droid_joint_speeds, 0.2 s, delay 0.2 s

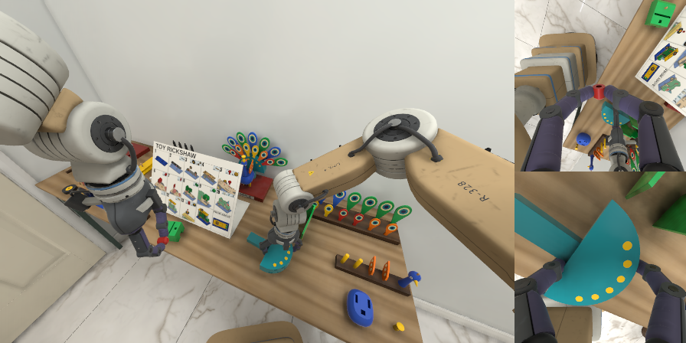R joints 96 4 -126 98 -55 -3 -85, 352 -119 827, 5 -1 -100, -3 -100 1, 80, tips 0 -49 146, 0 47 146. L joints 121 23 -90 124 -83 29 13, 296 159 1080, 0 0 -100, 100 0 0, 10, tips 0 12 146, 0 -14 147. Torso joints 530. Base. Head -7 41. Camera 104 -10 1407, 75 -9 -66, -12 -99 0

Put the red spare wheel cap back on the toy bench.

[-0.12, 0.05, 0.10, -0.08, -0.09, -0.07, -0.10, 0.49, 0.000, 0.000, 0.000, 0.000, 0.000, 0.000, -0.01, 0.00, -0.01, 0.01, 0.01, -0.02, 0.01, 1.00, 0.000, 0.000, 0.000, 0.000, 0.000, 0.000, 0.005, 0.000, 0.000, 0.00, 0.00, 0.00]
